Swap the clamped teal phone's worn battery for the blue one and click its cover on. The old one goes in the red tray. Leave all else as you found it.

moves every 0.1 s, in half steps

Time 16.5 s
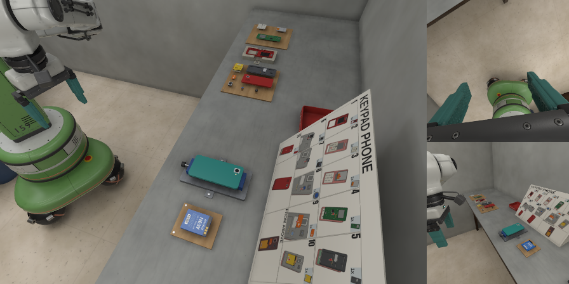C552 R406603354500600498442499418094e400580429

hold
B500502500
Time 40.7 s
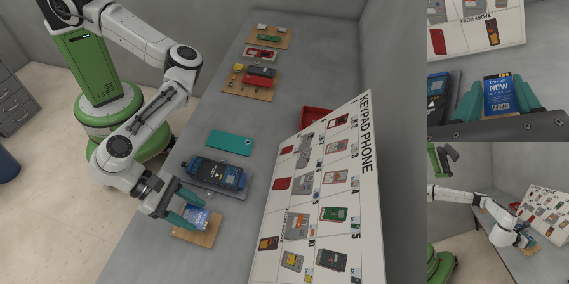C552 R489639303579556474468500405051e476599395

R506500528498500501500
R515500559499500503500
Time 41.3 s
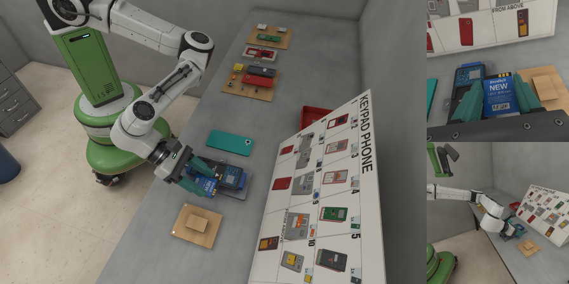C552 R495639327576558472467497405051e484600417

R519502584
R514504562500500504500
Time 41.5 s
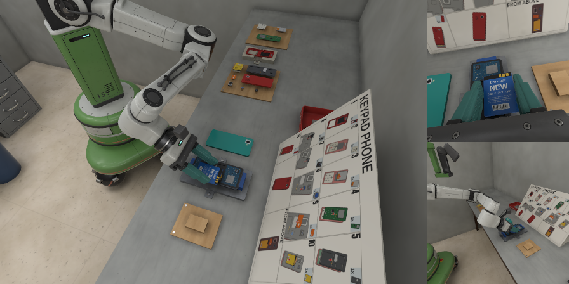C552 R496640334575560472468497405051e485600427

R508512536501500502500
R505520520
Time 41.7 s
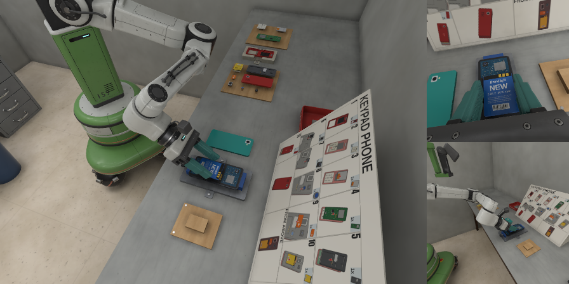C552 R497641338575560472468497405051e485601432

R501520506
R501512502
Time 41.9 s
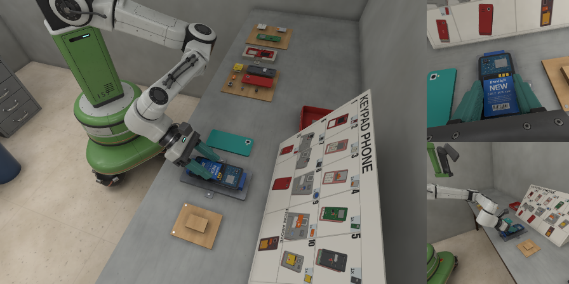C552 R498643339575560473468497405051e485602432

R504508503
R507504506
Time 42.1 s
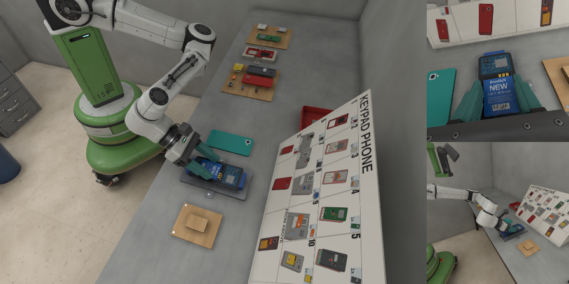C552 R498644339575560472468496405051e485602433

R509506505503500496500
R507504501503500492500
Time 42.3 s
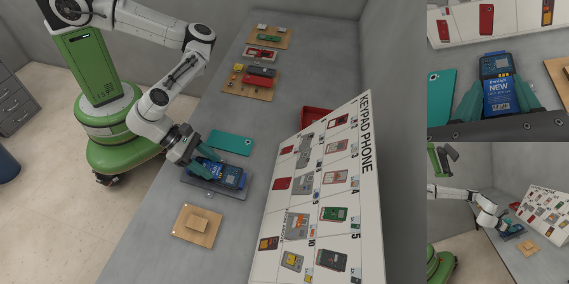C552 R498644339576559473468498405051e485602433

R503506501503500492500
R500506500502500495500
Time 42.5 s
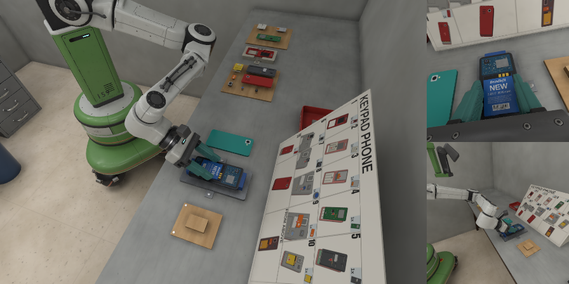C552 R498644339578557473468499405051e485602432

hold
hold
R501504502500500500511
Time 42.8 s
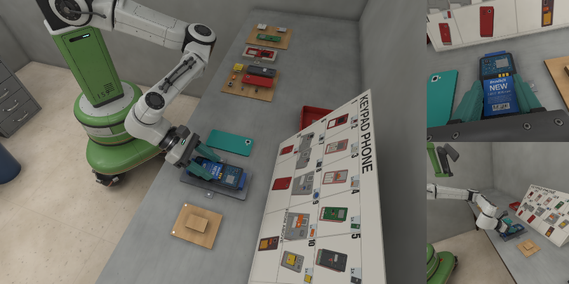C552 R498644339578556473468500405051e485602431

hold
hold
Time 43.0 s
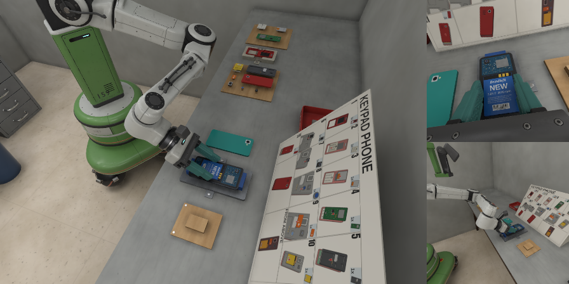C552 R498645339578556473468500405055e485602431

hold
hold
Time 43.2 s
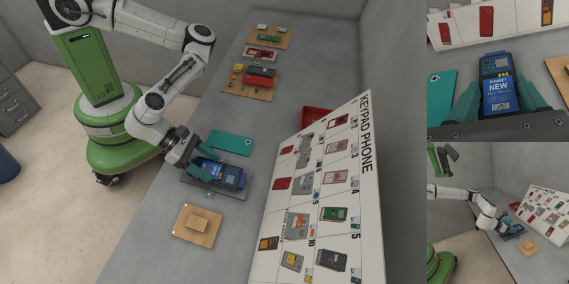C552 R498645339578556473468500405061e485602432

R503502501
R503498501
R503482501
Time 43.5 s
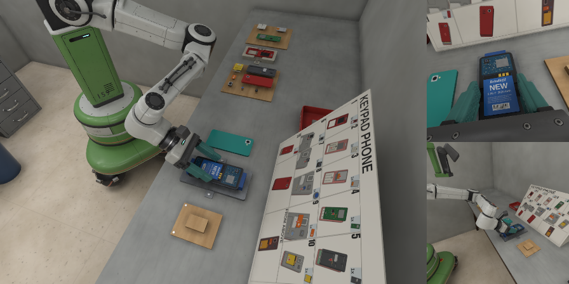C552 R498644339578556473468500405062e485602432

R503464507500500500507
R509464533
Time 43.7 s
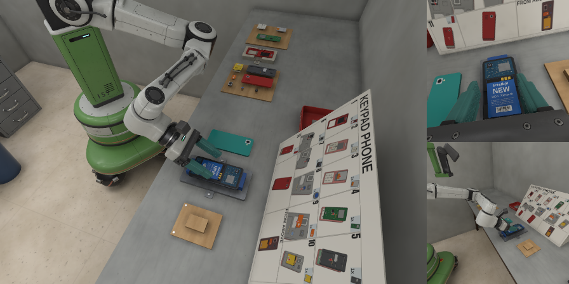C552 R499640341578556473468500405062e486600432

R521476563500500500514
R527494582
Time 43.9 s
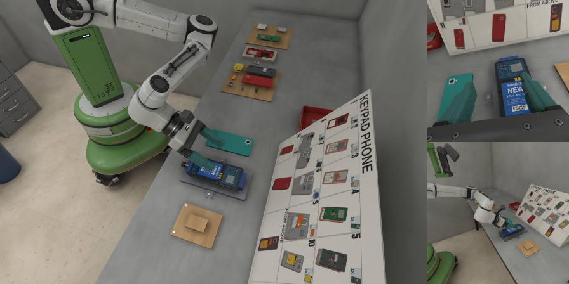C552 R501638348578556473468500405076e486598439

R528506588501500502508
R529512590
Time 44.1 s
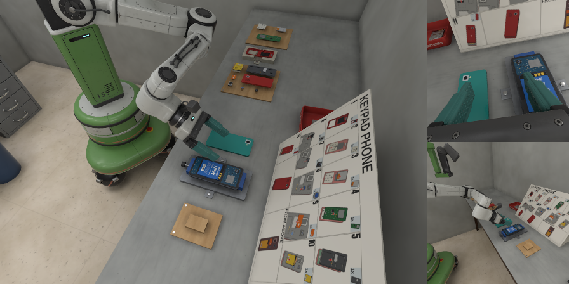C552 R504639358578557473468500405083e486597449

R527512587501500502503
R521512569
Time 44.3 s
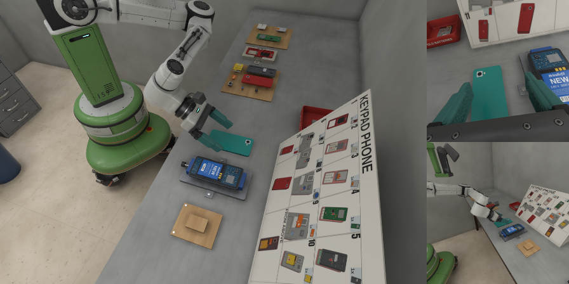C552 R507641366578557473468500405086e484595460

R517508550
R508504527
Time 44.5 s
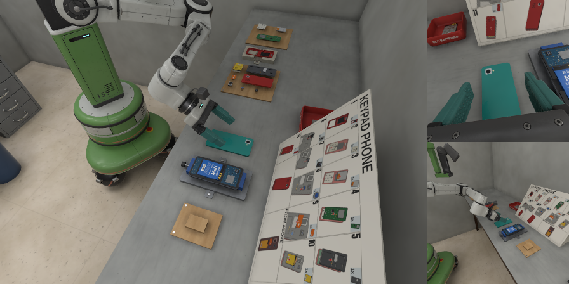C552 R509641371578557473468500405086e482594466

hold
R500500500
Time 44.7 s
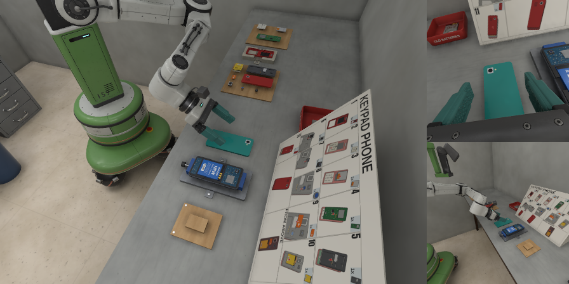C552 R508642371578557473468500405086e482594468

hold
hold
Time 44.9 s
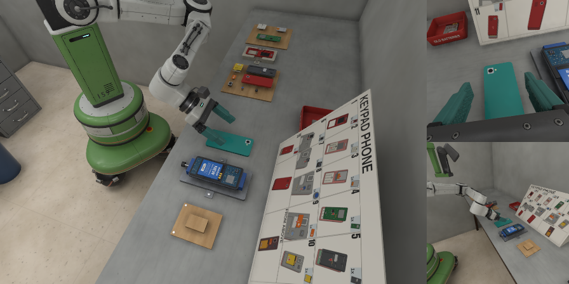C552 R509642371578557473468500405086e482594467

R509514496
R517528494500500500497
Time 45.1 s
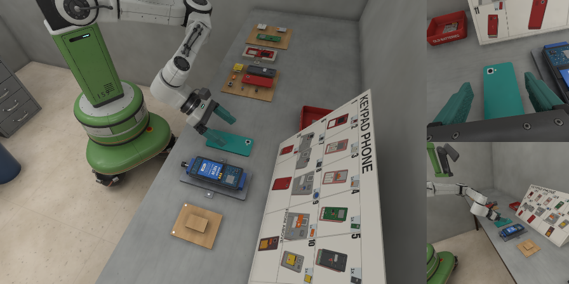C552 R510644371578557474468500405086e482594467

R517536494
R512534497
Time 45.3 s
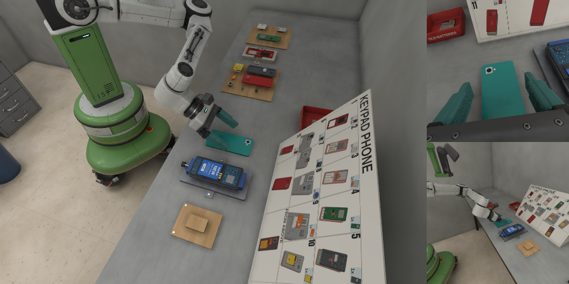C552 R512647370578557474468500405086e481596467

R505530497
R502524499
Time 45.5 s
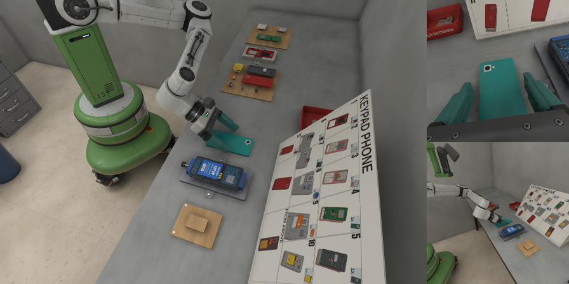C552 R512650370578557474468500405083e481598466

R500514500
hold
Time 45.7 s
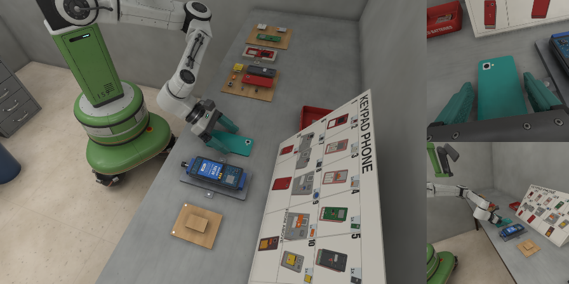C552 R512652370578557474468500405083e481599466

hold
R500498500500500500460
R500498500500500500460
R500498500500500500460
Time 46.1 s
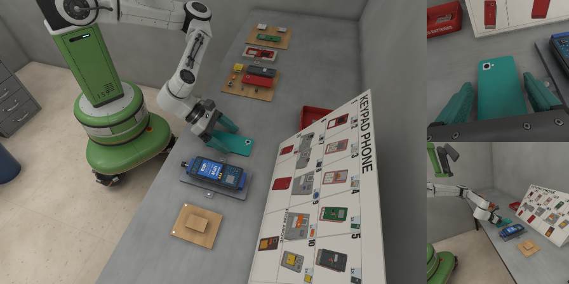C552 R512652370578557474468500405081e481599466

R500500500500500500460
R500500500500500500460
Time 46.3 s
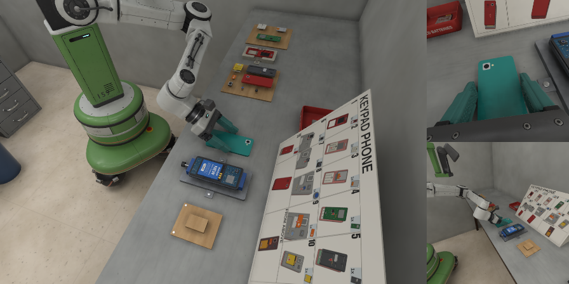C552 R512652370578557474468500405071e481599466

R500500500500500500490
R500496500500500500490
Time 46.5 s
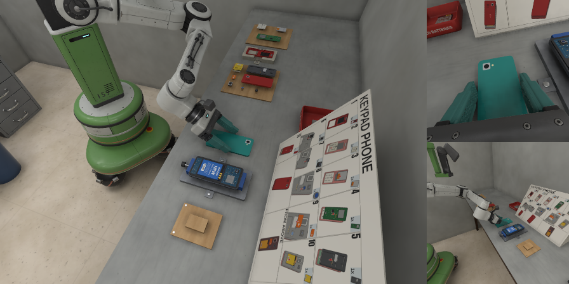C552 R512652370578557474468500405071e481599466

R500478500500500500490
R500456500
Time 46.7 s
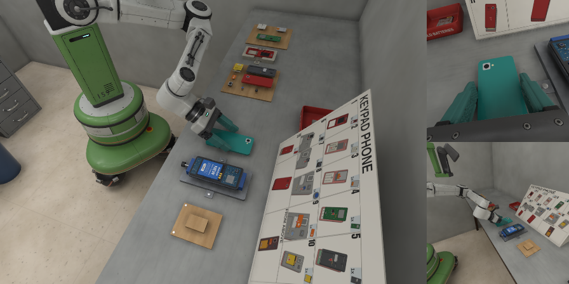C552 R512649370578557473468500405071e481598466

R500444500
R500444500
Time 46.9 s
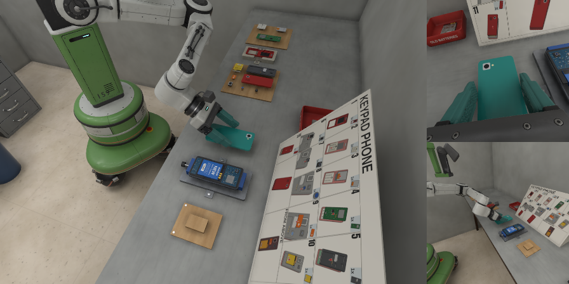C552 R512643370577557473468500405071e482594467

R500464500
hold
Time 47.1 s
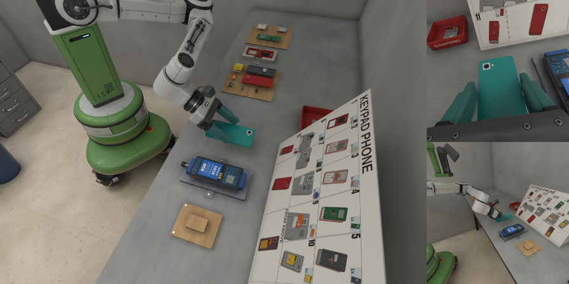C552 R512640370577557474468500405071e483592467

hold
hold
R491498476
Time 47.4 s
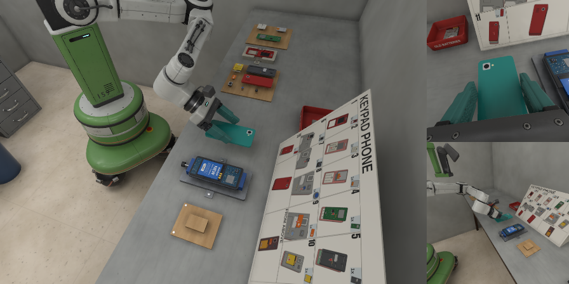C552 R512640370578557474468500405071e483592467

R483498450
R476500425499500503500
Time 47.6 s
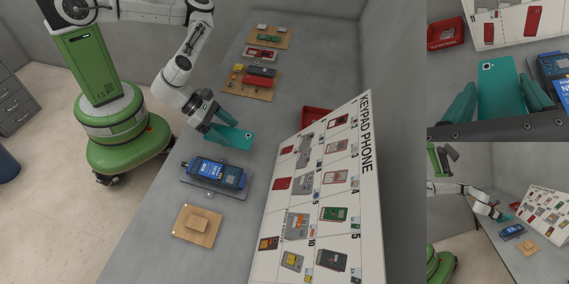C552 R511640365577557473468500405071e484593461

R473498413
R467498407499500503500e511522402
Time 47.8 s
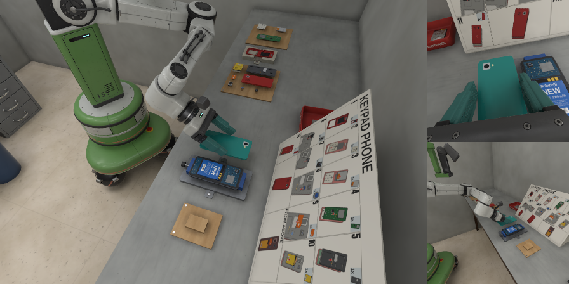C552 R508639356577558473468499405071e486594452

R469498411496500502500
R474500426
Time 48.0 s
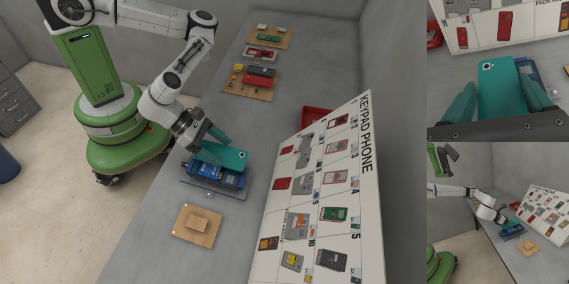C552 R505639347576559473468498405071e487597441

R481502445498500501500
R489510468
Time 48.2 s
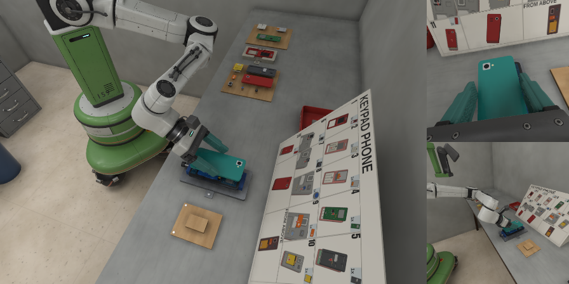C552 R503640340576559473468497405071e487598435

R495518485
R497520495
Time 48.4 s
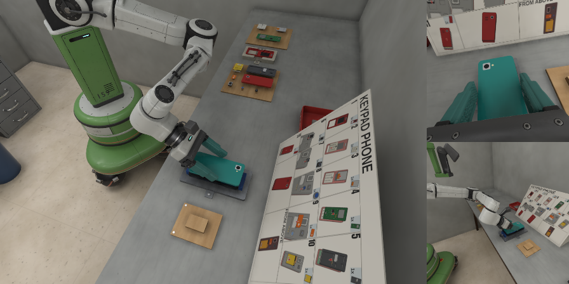C552 R502642338576559473468497405071e486599433

R499514498
R496508497
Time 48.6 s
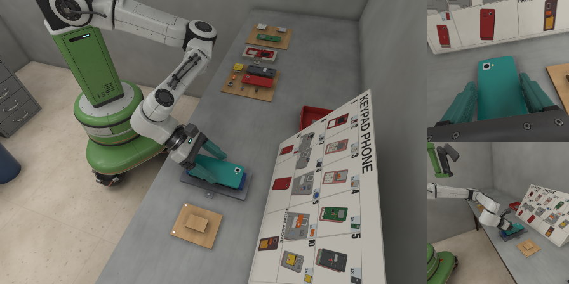C552 R501643338576559472468497405071e486600432

R496502497
R494504496501500497500
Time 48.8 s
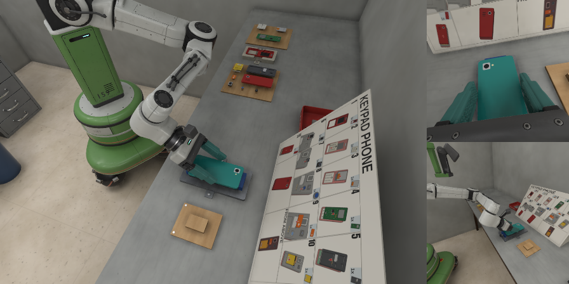C552 R501644338576559473468498405071e486600432

R493506499501500497500
R496508500501500497500
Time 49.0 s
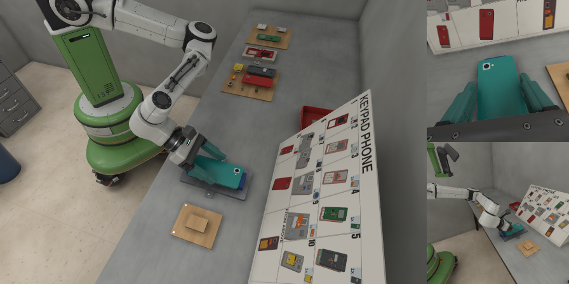C552 R501644338577557473468499405071e486600431

R498512501502500499500
R500518500
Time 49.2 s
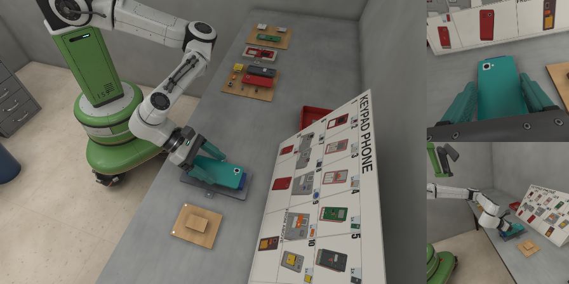C552 R501644338578556473468500405071e486600431

R500526500
R500526500
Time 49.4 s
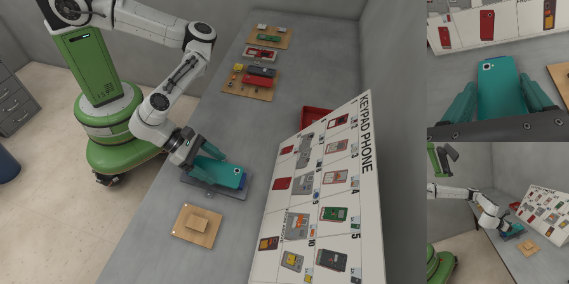C552 R501644338579556473468500405072e486600431

hold
hold
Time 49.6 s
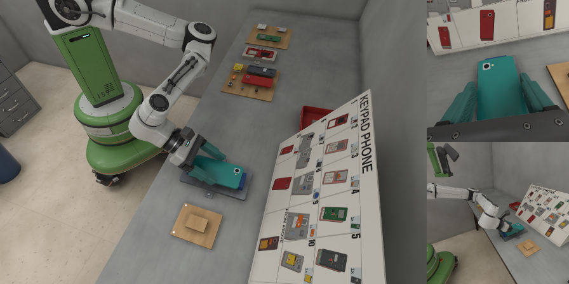C552 R501644338579555473468500405071e486600431

R500508500
R500498500
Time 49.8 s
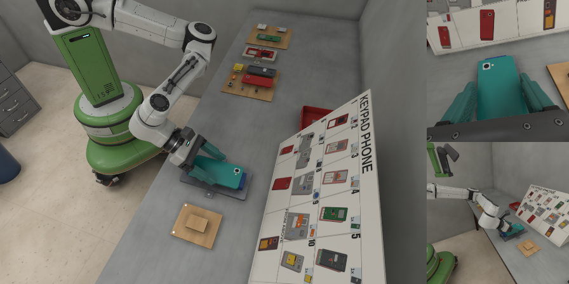C552 R501644338578556473468500405071e486600431

R500494500
hold
